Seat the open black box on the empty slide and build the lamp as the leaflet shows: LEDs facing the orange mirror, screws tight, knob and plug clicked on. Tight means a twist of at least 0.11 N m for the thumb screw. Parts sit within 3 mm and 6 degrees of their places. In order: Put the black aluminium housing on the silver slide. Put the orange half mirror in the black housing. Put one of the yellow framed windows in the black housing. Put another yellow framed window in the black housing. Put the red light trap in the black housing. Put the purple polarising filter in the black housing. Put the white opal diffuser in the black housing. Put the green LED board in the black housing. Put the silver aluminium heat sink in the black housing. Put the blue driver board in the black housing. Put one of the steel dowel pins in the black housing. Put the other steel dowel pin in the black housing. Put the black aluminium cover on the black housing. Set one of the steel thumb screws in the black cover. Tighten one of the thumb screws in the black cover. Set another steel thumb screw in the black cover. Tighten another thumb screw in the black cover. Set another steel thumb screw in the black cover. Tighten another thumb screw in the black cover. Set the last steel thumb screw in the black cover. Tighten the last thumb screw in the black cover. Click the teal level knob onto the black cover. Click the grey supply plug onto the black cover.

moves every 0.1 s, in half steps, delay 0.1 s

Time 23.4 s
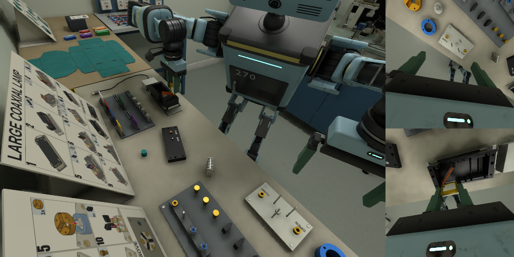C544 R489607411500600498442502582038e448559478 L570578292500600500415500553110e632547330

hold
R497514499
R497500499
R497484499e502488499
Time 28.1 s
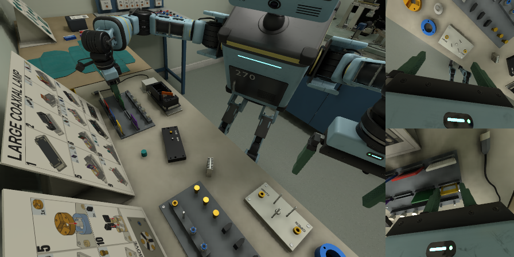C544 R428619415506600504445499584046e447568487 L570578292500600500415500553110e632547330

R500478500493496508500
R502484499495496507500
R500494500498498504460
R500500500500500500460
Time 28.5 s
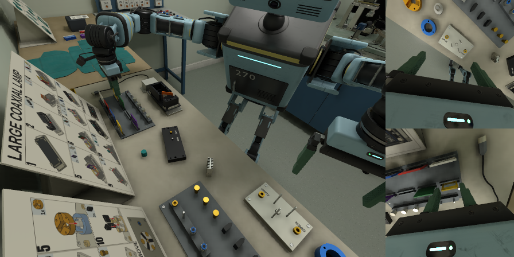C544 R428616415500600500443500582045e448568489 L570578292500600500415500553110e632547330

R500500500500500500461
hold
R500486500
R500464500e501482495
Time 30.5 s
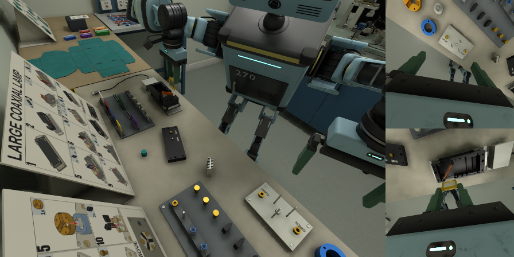C544 R489597411500600500443500582038e449554476 L570578292500600500415500553110e632547330

hold
hold
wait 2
R498512501
R496520500499500503500
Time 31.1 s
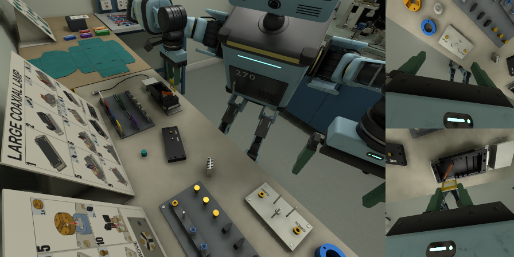C544 R489598411501600500443500582038e448555476 L570578292500600500415500553110e632547330

R496518500
R500510500
R500504500
hold
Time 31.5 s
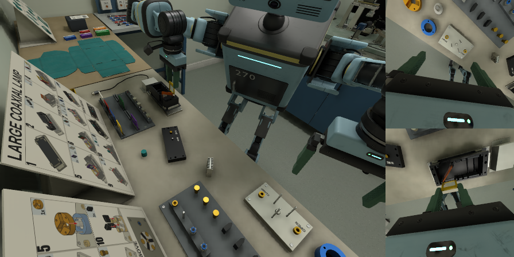C544 R488602411499600500443500582038e448557477 L570578292500600500415500553110e632547330

R500500500
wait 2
R500500500502500499500
R501502502
hold
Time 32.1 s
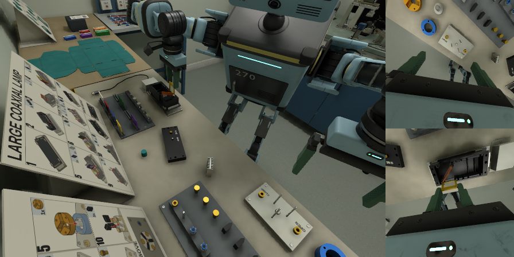C544 R488602411500600501443500582038e448557477 L570578292500600500415500553110e632547330

hold
hold
R502506499499500498500
R501514497
R500522500
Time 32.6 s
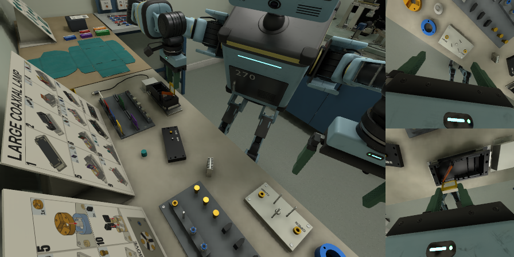C544 R489603411501600500443500582038e448557477 L570578292500600500415500553110e632547330

R501526502
R500528500
R500526500e499504503
R500520500
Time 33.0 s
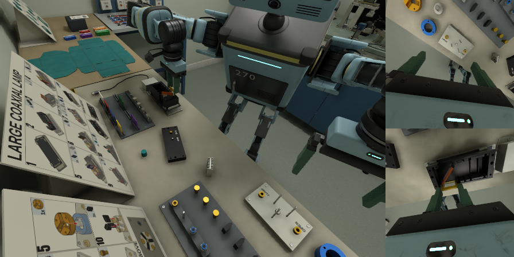C544 R489608411501600500443500582038e448559477 L570578292500600500415500553110e632547330

R500512500
hold
hold
R500504500502498499510
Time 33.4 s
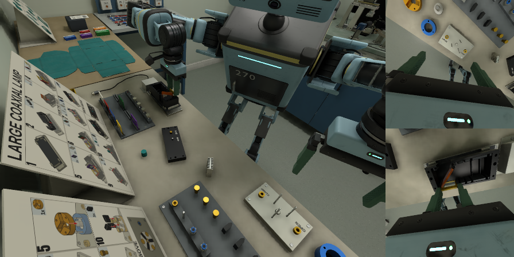C544 R489610411500600500443500582038e448560477 L570578292500600500415500553110e632547330

R500502500502498499508
R500500500500500500500
hold
R500494500
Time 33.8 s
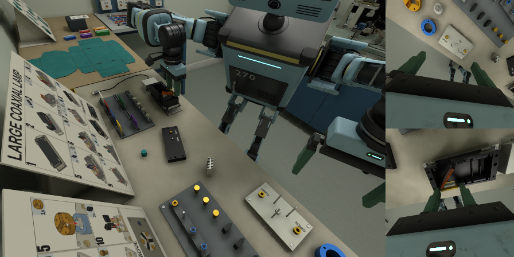C544 R489611411501600501442500582046e447560477 L570578292500600500415500553110e632547330

R500470500
R494446494
R466448464
R433466432e503486466
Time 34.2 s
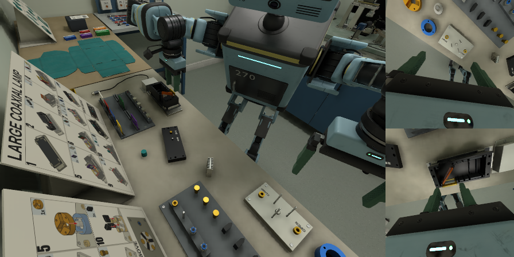C544 R487603410501600500442500582046e448558477 L570578292500600500415500553110e632547330

R416482414e505486453
R414490411
R415496412
R415502415
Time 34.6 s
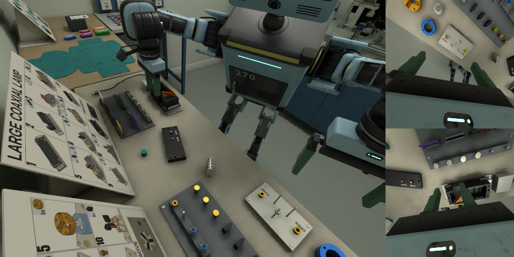C544 R470599392501600501442500582046e449555467 L570578292500600500415500553110e632547330

R417512416
R421522418e517504433
R426536423e520508434
R432542430
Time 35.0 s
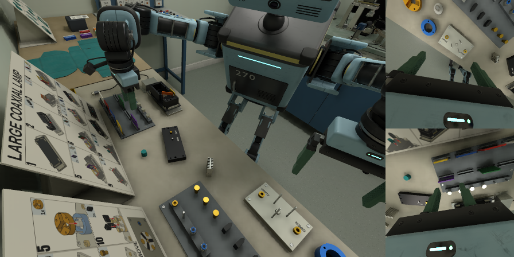C544 R453602374501600501442500582046e452556453 L570578292500600500415500553110e632547330

R452536452
R472522472
R487508489
R496504498498502501500
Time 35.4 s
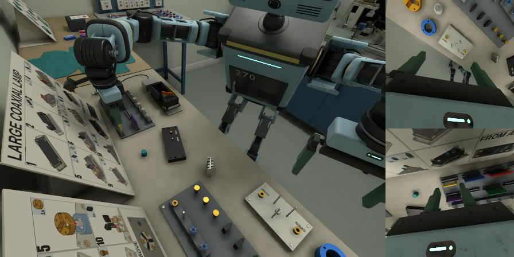C544 R444608365501600501442500582046e455559442 L570578292500600500415500553110e632547330

R500502500
hold
hold
hold
R500514500
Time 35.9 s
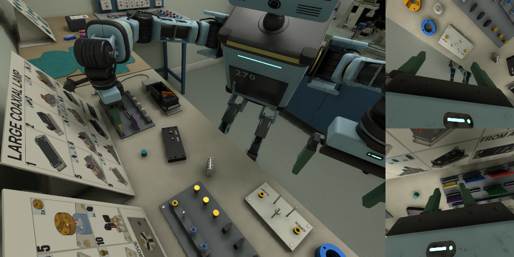C544 R444609365501600500443500582046e455560442 L570578292500600500415500553110e632547330

R500528500
R500532500501498502500
R500524500
R500518500
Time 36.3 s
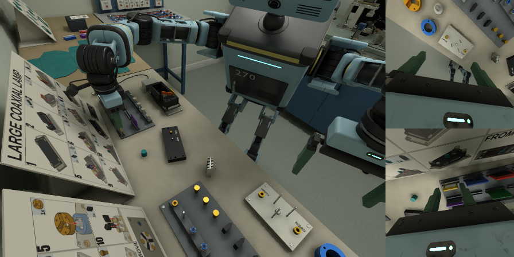C544 R444613365500600500443500582046e455562442 L570578292500600500415500553110e632547330

R500512500500500500460
R500506500500500500460
R500502500500500500460
hold
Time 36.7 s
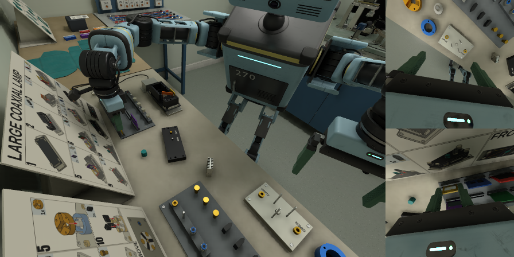C544 R444616365500600500442500582038e455563442 L570578292500600500415500553110e632547330

R500496500
R500476500
R501448502
R506420506
R516410516
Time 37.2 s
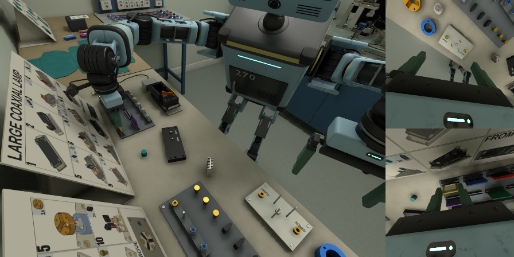C544 R444610365500600500442500582038e455561442 L570578292500600500415500553110e632547330

R539434544
R562468573e476482576
R574486589e475488586
R579488593e480492583
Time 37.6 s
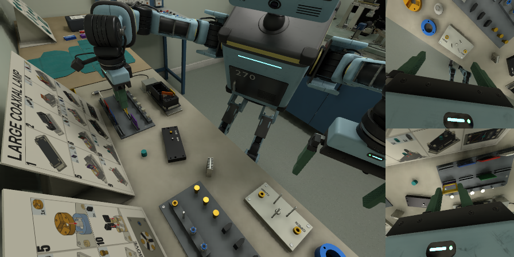C544 R452597374499600500442500582038e453554451 L570578292500600500415500553110e632547330

R580490592
R579492590
R573502583502500499500
R561512571
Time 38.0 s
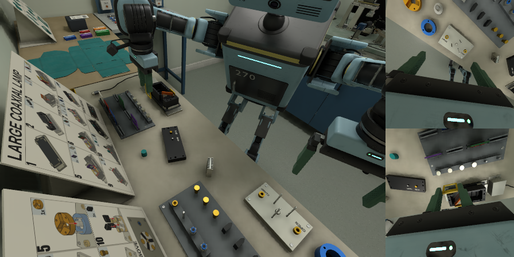C544 R469594394499600500442500582038e449554467 L570578292500600500415500553110e632547330

R537522544
R513524515e498506513
R503516501e499502503
Re500500500
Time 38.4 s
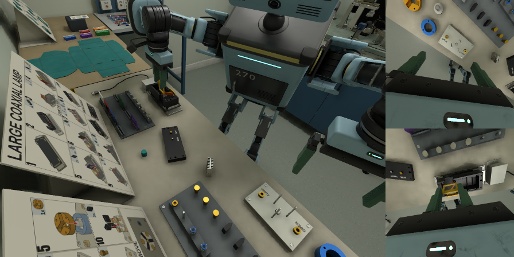C544 R477598404499600500442499582038e448556474 L570578292500600500415500553110e632547330

hold
hold
hold
R499514498
R501524497
